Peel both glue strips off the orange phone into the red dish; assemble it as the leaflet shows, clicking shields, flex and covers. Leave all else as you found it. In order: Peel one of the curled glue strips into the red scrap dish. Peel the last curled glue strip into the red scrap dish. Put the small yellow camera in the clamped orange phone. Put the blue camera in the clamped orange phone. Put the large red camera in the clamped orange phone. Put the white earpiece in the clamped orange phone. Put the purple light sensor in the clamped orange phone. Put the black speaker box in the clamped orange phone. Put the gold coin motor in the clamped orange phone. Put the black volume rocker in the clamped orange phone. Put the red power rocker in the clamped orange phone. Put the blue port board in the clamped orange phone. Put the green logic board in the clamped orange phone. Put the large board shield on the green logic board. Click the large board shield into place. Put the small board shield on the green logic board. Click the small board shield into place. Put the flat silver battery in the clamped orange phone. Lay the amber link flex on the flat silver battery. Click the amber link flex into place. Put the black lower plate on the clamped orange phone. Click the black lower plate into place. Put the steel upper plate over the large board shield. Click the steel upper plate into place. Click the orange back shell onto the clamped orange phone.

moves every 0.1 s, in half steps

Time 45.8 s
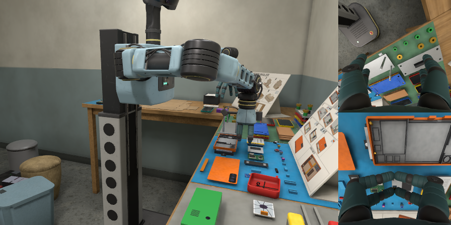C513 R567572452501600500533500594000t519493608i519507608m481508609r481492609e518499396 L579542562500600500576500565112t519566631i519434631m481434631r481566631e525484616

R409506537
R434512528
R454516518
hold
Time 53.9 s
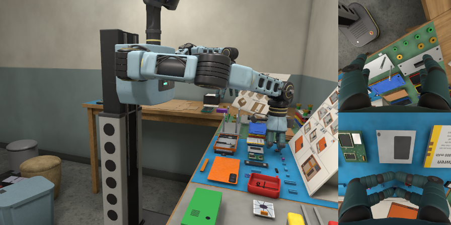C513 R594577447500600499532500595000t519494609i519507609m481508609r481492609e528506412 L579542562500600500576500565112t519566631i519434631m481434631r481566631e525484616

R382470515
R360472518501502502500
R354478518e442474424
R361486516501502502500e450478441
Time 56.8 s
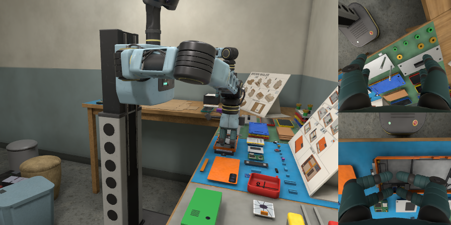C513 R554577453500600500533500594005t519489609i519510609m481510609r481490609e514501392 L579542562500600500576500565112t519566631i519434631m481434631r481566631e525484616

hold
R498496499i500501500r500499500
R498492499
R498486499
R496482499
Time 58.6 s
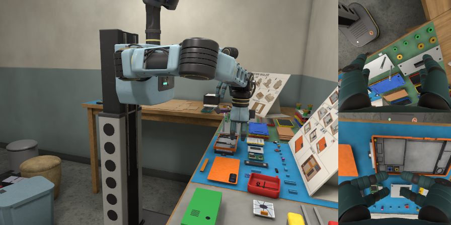C513 R566571453500600500528500596020t519482609i519518609m481518609r481482609e517498396 L579542562500600500576500565112t519566631i519434631m481434631r481566631e525484616

R642484497501474498500
R644484498501474498500
R632486496501476498500
R619490497501480498500
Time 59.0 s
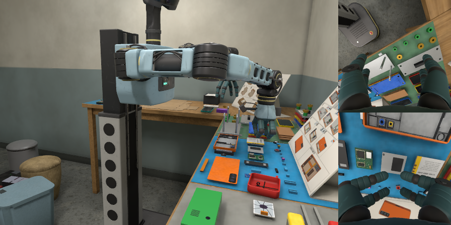C513 R588568453499600500514500599020t519482609i519518609m481518609r481482609e527501409 L579542562500600500576500565112t519566631i519434631m481434631r481566631e525484616

R598492498499482496500
R581496499499486496500
R558498499499490496500
R542502499
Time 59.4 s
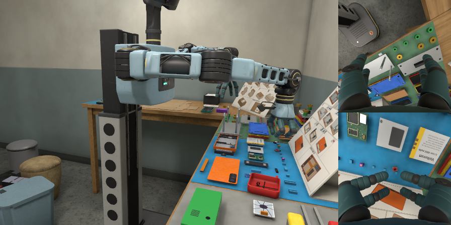C513 R603567453499600501506499600020t519482609i519518609m481518609r481482609e532504424 L579542562500600500576500565112t519566631i519434631m481434631r481566631e525484616

R523504498
hold
hold
hold
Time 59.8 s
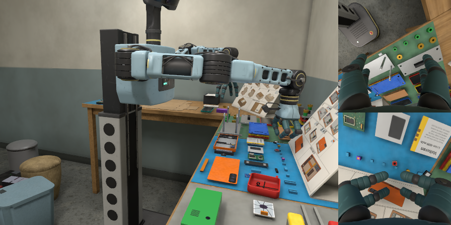C513 R606568453500600500505500600020t519482609i519518609m481518609r481482609e533505429 L579542562500600500576500565112t519566631i519434631m481434631r481566631e525484616

hold
hold
R496498499
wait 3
R484508500500498500500t500504500i500496500m500496500r500504500
R469520500t500501499i500497498m500498499r500503498
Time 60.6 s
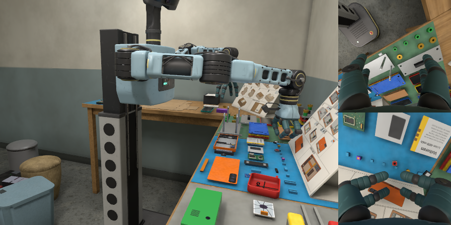C513 R606568453500600500504500600018t519483609i519517609m481517609r481483609e533505428 L579542562500600500576500565112t519566631i519434631m481434631r481566631e525484616

R452534499500496500500t500504500i500497500m500496500r500503500e484500444
R444540499500496500500t500501500i500498499m500498499r500502499
R448540500t500502501i500499501m500498501r500501501
R461534500t500501499i500497499m500498499r500503499
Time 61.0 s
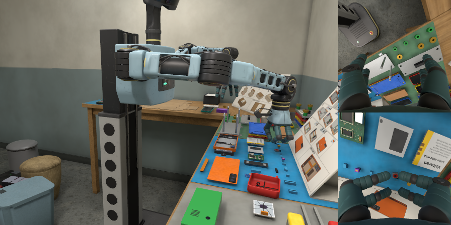C513 R599574453501600500502500600012t519485609i519514609m481514609r481486609e531505419 L579542562500600500576500565112t519566631i519434631m481434631r481566631e525484616

R477522500t500501500i500499500m500500501r500500501
hold
Ri500501501
hold
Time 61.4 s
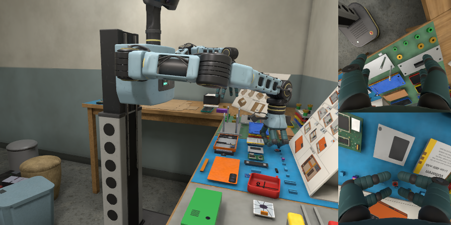C513 R596577453500600500502500600011t519486609i519513609m481514609r481486609e530506417 L579542562500600500576500565112t519566631i519434631m481434631r481566631e525484616

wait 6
R498508499
R498516501500502500500
R498522501
R498522499
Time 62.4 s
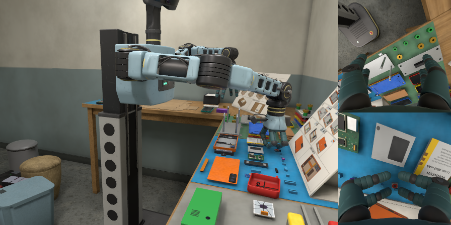C513 R596579453500600500503500600011t519486609i519513609m481514609r481486609e530507418 L579542562500600500576500565112t519566631i519434631m481434631r481566631e525484616

hold
R498508499
hold
R498500499
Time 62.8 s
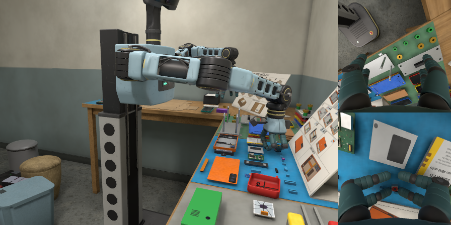C513 R596581453500600500503500600011t519486609i519513609m481514609r481486609e530508418 L579542562500600500576500565112t519566631i519434631m481434631r481566631e525484616

hold
Rt500505501i500495500m500495500r500505500
Rt500505501
Rt500505500i500495500m500495500r500505500
Rt500506500i500495500m500495500r500505500
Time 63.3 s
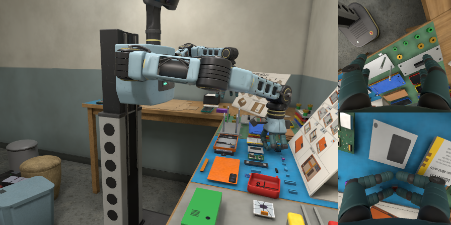C513 R596581453500600500503500600002t519491610i519509609m481510610r481490610e530508418 L579542562500600500576500565112t519566631i519434631m481434631r481566631e525484616

Rt500501499i500499499m500499499r500501499
Rt500501498i500498498m500497497r500503497
Rt500500498i500499498m500497497
Rt500501498i500497497m500496496r500505496
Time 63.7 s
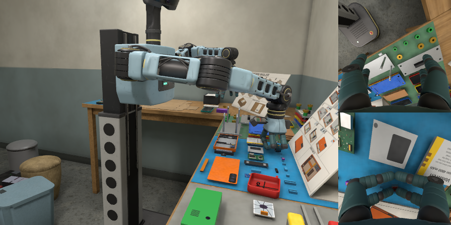C513 R596581453500600500503500600000t519493608i519507608m481510609r481490610e530508418 L579542562500600500576500565112t519566631i519434631m481434631r481566631e525484616

Rt500501499m500496497
Rt500500501i500499500m500497498r500503498
Rt500500501
R495486505
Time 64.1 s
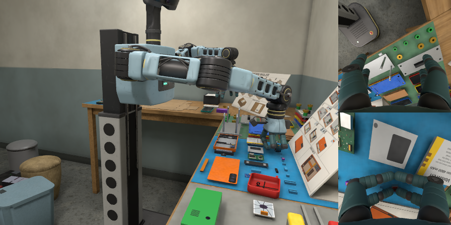C513 R596581453500600500503500600000t519493609i519507608m481510609r481490610e530508418 L579542562500600500576500565112t519566631i519434631m481434631r481566631e525484616

R490472514t500501499i500498499m500496498r500504497
R478454535500504500500i500498498m500496497r500505496
R466440557500510500500r500505497
R454426585500514500500i500500499m500497498r500503498e506456510 Le502502501
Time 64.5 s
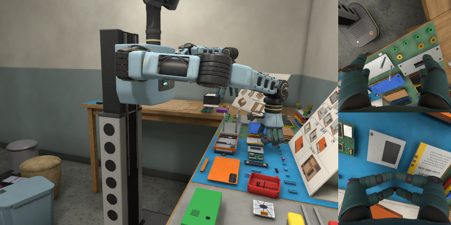C513 R594576458500600500505500600000t519493608i519506608m481510609r481490610e530505417 L579542562500600500576500565112t519566631i519434631m481434631r481566631e525484616

R445414603500518500500e505450518
R437408616500520500500e510446532
R433406623501520502500e511452542
R431412624501520502500t500501499i500498499m500495497r500505497e511456551
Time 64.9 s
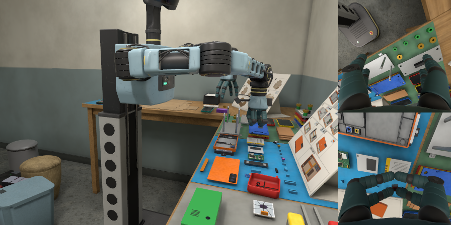C513 R585562475501600500515500599000t519493608i519507608m481510609r481490610e531497421 L579542562500600500576500565112t519566631i519434631m481434631r481566631e525484616

R430420626501520502500e510458561
R433436623500520500500
R434452619500518500500t500500501i500499500m500497498r500503498
R441470608502516501500t500500501
